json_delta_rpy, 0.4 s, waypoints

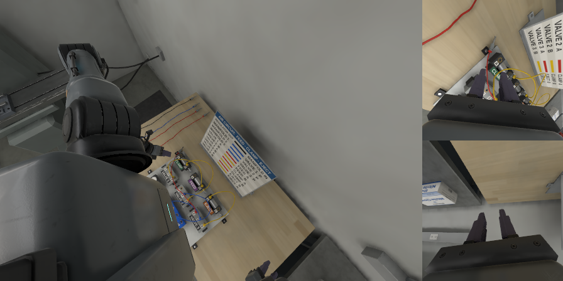R 299 -276 216, 68 1 -73, -18 97 -16, 31. L 35 373 126, 42 -11 -90, 75 -51 42, 31. Base. Head 68 69. Camera 181 52 964, 14 34 -93, 93 -37 0

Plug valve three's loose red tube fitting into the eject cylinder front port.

{"right": {"position": {"x": 0.0, "y": -0.2, "z": 0.0}}, "left": {"position": {"x": -6.7, "y": 28.7, "z": -44.2}, "rotation": {"roll": 9.3, "pitch": -11.0, "yaw": -2.0}}, "base": {"forward": -0.2, "left": 0.0, "turn_left": 0.0}, "head": {"pan": -0.1, "tilt": 0.0}}
